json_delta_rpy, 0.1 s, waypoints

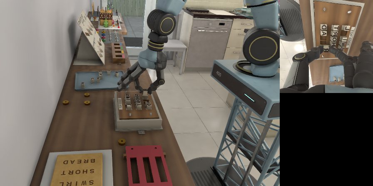R 486 -85 105, 13 -1 -99, 99 -9 13, 14, tips 0 -20 176, 30 114 166, 0 17 177, -30 106 171. Base. Camera 728 715 545, -23 -84 -48, -97 23 7

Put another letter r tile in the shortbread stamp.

{"arm": {"position": {"x": -6.5, "y": 7.8, "z": -4.1}, "rotation": {"roll": 0.4, "pitch": 0.3, "yaw": -0.2}, "grip": 0.00, "thumb": {"thumb_x": 0.0, "thumb_y": 3.5, "thumb_z": -1.0}, "index": {"index_x": 0.0, "index_y": -0.2, "index_z": 0.4}, "middle": {"middle_x": 0.0, "middle_y": -5.4, "middle_z": -1.7}, "ring": {"ring_x": 0.0, "ring_y": -0.3, "ring_z": 0.2}}, "base": {"forward": -1.0, "left": 0.0, "turn_left": 0.0}}
